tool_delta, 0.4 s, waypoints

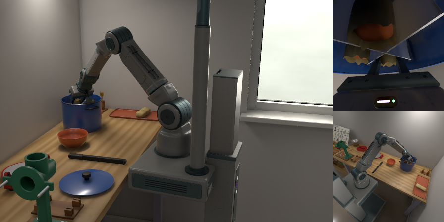R -462 608 2014, -42 73 53, -80 -2 -60, 45. Base. Camera 1590, 0 31 95, 100 -1 0

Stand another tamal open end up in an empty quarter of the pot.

R501500501500500500510
